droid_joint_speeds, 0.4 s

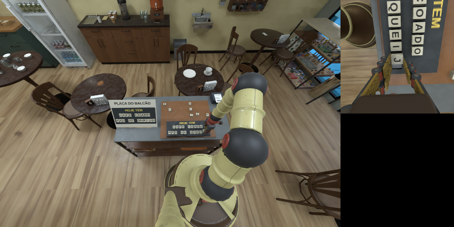R joints 21 26 47 98 3 9 -114, 441 -152 75, 1 1 -100, 100 0 1, 30. Torso joints 455. Base. Head -2 59. Camera 44 186 1070, 51 -1 -86, -3 -100 0

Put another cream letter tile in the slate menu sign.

[0.01, 0.00, 0.01, 0.00, 0.00, -0.01, -0.01, 0.81, 0.000, 0.000, 0.000, 0.000, 0.00, 0.00]
